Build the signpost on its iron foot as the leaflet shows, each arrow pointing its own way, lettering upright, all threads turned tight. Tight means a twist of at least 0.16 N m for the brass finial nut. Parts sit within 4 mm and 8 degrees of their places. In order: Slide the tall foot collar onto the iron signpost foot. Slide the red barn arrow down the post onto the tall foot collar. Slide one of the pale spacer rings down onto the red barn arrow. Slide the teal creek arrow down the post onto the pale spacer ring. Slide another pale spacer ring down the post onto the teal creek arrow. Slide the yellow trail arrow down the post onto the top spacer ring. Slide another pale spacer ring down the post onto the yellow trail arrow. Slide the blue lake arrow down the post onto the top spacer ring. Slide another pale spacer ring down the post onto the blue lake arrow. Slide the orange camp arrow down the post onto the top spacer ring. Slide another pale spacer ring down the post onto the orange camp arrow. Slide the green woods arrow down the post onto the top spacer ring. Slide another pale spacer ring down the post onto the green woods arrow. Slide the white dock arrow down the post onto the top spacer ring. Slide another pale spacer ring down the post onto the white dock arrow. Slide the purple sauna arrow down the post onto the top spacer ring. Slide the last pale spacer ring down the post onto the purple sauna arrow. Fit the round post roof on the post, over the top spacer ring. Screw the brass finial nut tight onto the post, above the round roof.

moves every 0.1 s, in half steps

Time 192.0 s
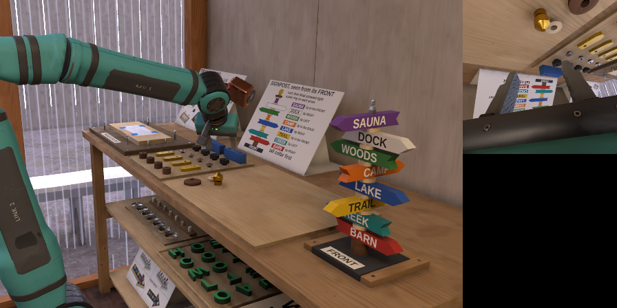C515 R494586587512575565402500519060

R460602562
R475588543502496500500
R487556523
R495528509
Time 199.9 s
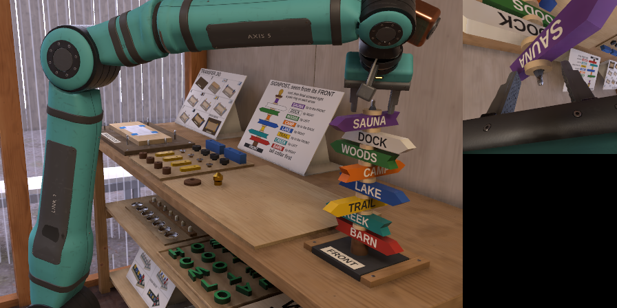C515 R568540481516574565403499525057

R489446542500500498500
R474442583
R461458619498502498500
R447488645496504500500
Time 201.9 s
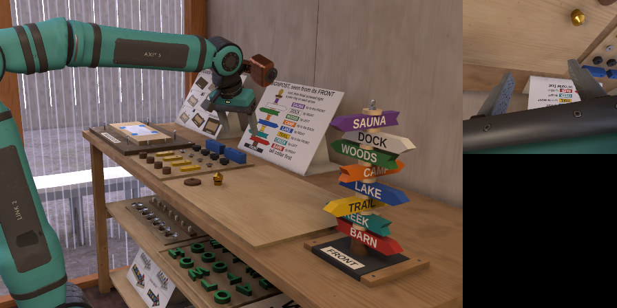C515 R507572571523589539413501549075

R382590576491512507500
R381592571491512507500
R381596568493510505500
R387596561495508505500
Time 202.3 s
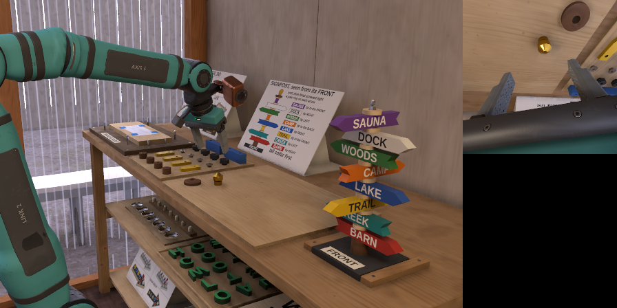C515 R486589584523592532417501556075

R394598557
R415590548499502504500
R440580538
R467552522
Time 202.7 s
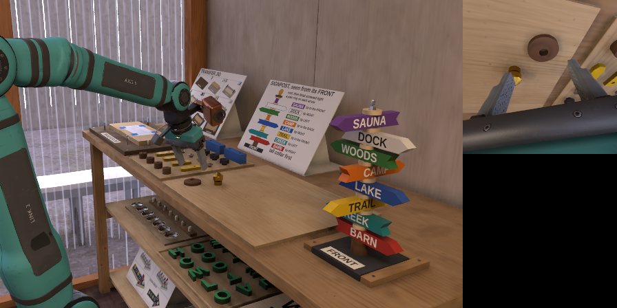C515 R472604592522593530418501557075

hold
R494506501
hold
hold
hold
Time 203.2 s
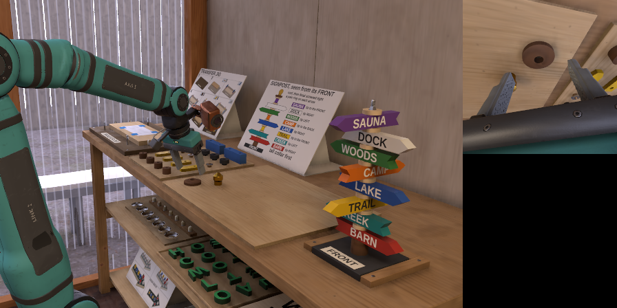C515 R471606593521593531418500557075

R505520505
R508540513
R513554516
R510548515
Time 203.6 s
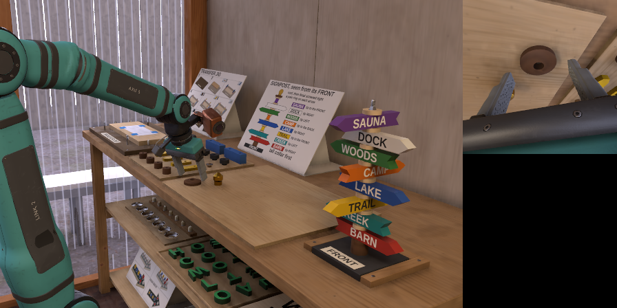C515 R473611595521593531418500557075

R505530507
R503514504
hold
hold
hold
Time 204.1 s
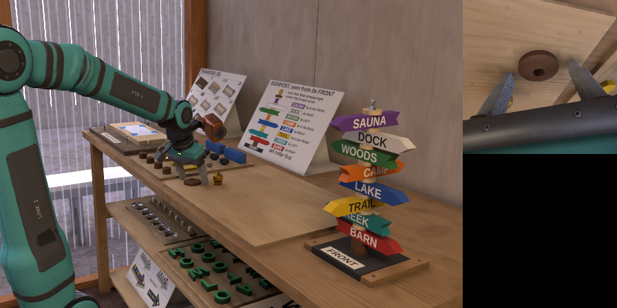C515 R474616596521593531418500557075

R498498498500500500460
R498498498500500500460
R498498498500500500460
R500498498500500500460
R500498498500500500490
R500498498500500500490
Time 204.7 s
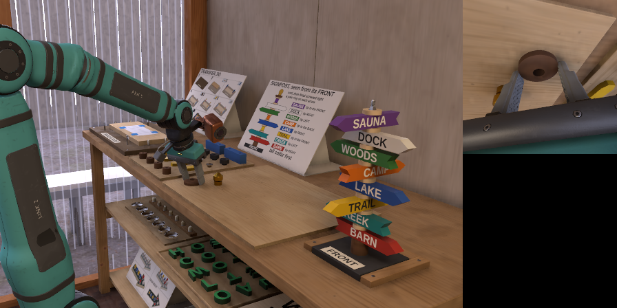C515 R473616596521593531418500557049

R501482496500500500490
R505456491
R517424477
R534396457
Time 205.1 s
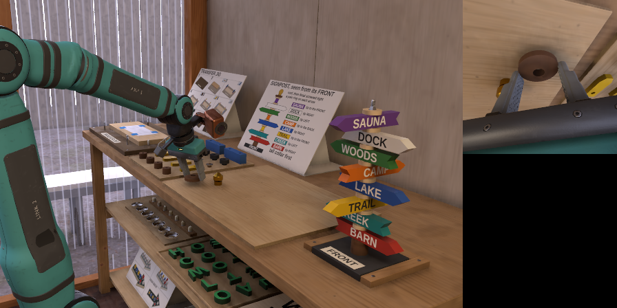C515 R474610595521593531418500557049

R553384436500498498500
R567380418500496498500
R576388407500492498500
R581394400500490500500
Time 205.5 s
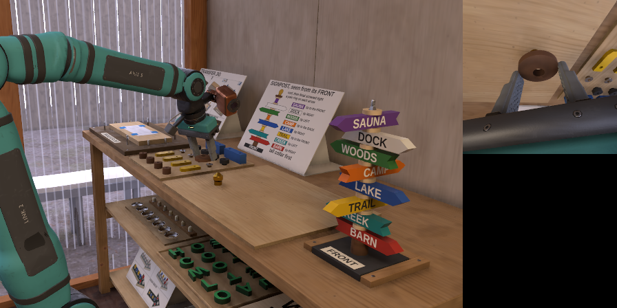C515 R483594585521593531417500556049

R583400396500490500500
R587404392498488498500
R589410390498488498500
R590412389498488498500
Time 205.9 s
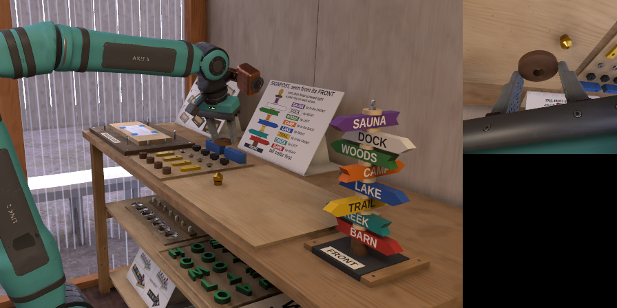C515 R496578568519593533414499551049

R592416388498488500500
R591418386498488498500
R593420386498486498500
R592422384500486498500
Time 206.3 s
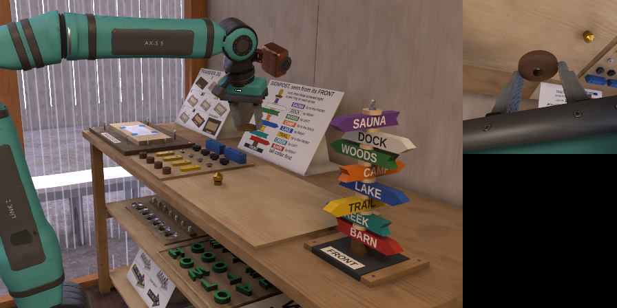C515 R513562548516593534410500543049

R595424384498488500500
R595428382498488500500
R595430382498488500500
R595432381500486500500
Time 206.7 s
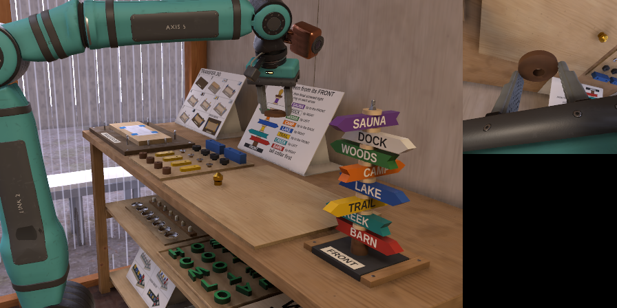C515 R529550529514593535407500536049

R596432379500488500500
R598434381498488500500
R599438379498488500500
R599442378498488500500
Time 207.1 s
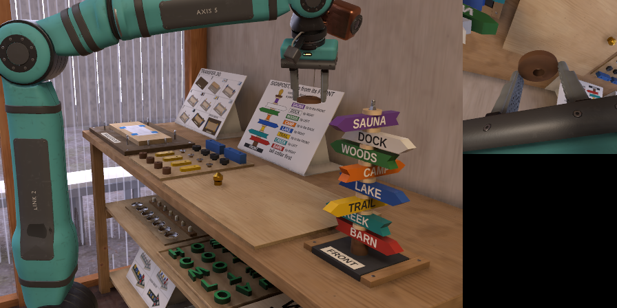C515 R545539509511593536404500530049

R599450377
R597458380500494500500
R589470390
R577486407
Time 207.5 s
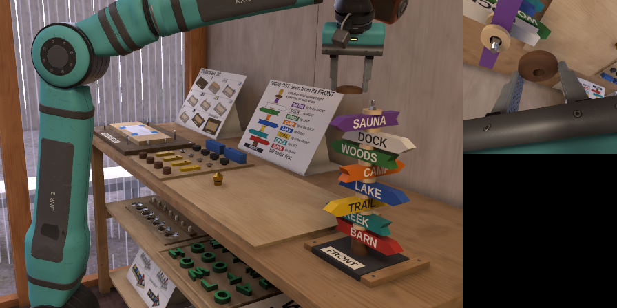C515 R559532492510592537403500526049

R554496433
R530500463
hold
hold
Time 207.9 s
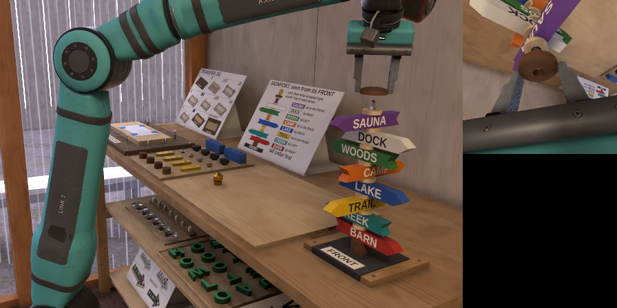C515 R568531481509593537403500525049

hold
hold
hold
R496506499
R496514499
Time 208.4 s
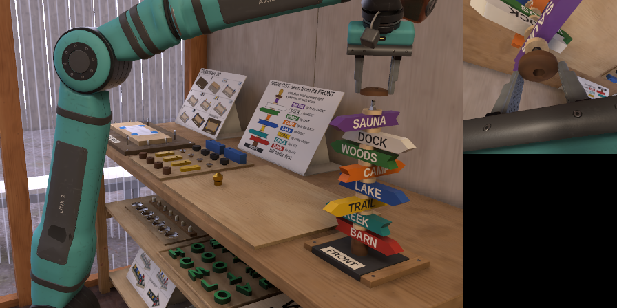C515 R568532481509593537403500525049

R496524499
R496528499
R496530501500500500500
R496530501
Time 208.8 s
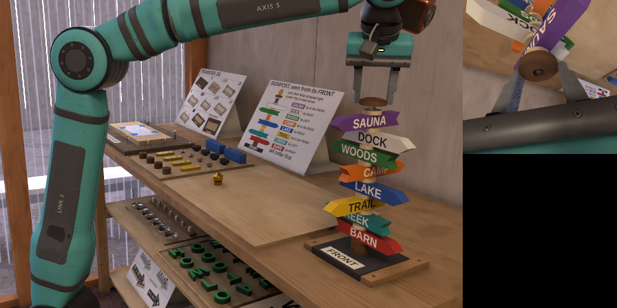C515 R568536481509593537403500525049

R498520502
hold
hold
hold
R496500499500500500525
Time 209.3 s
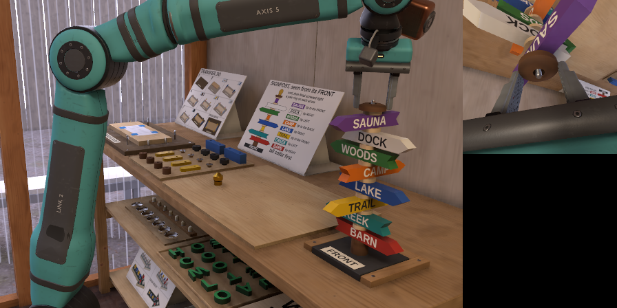C515 R568539481509593537403500525049

hold
R496498499
hold
R492480509
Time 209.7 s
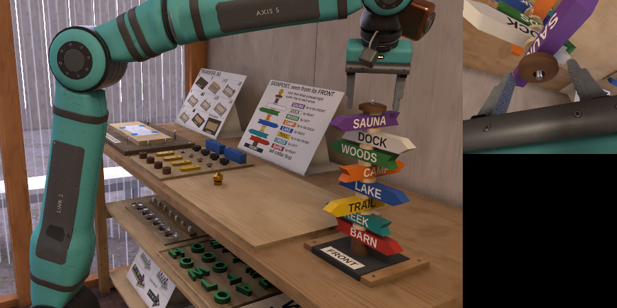C515 R568539481509593537403500525074

R483456523
R463448552
R438464585498498500500
R418496612496494499500
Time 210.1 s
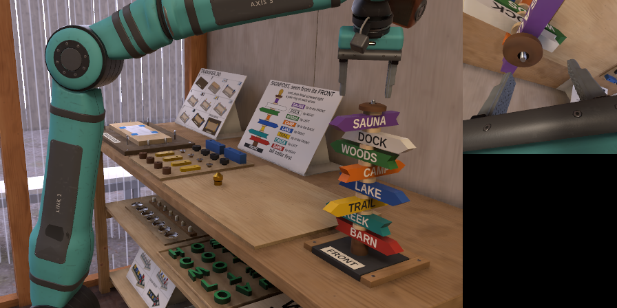C515 R565534486509593537403500525074

R409524624494490501500
R411542626492486500500
R412554621489482502500
R413560619487480503500
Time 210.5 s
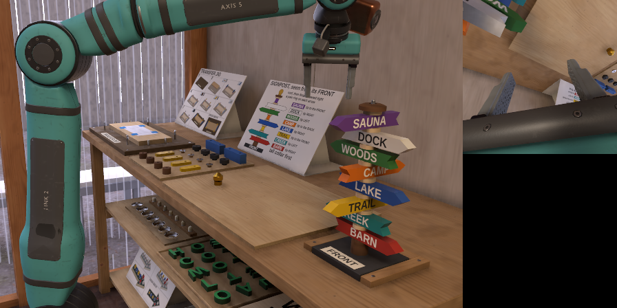C515 R549539508507594533402501518074

R413564617487480502500
R413568617486480503495
R412572616486478502500
R414574615486478501491
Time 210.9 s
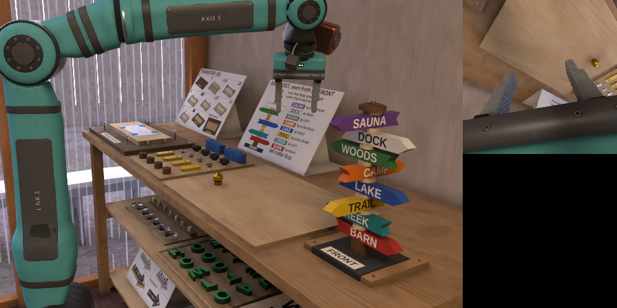C515 R537549525502597526400500508069

R415576615486478500500
R417576613486478499493
R419578612487478499500
R419580612487478498500
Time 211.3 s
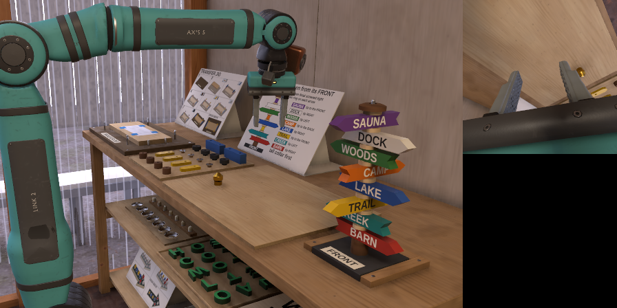C515 R522563546499599516400500494053

R422582612487480500500
R422582612487480499500
R423584610486480498500
R424586610487480498500
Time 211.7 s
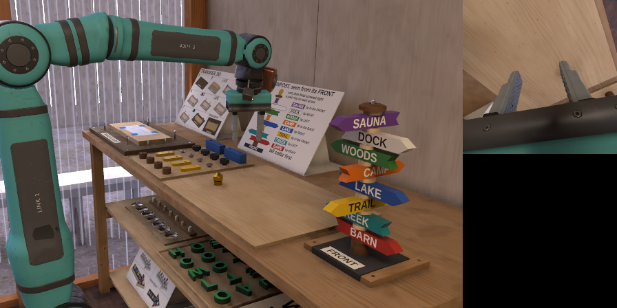C515 R511575562499600508401500484053

R426588608489480498500
R429590607492484499500
R431592602494488498500
R441588590
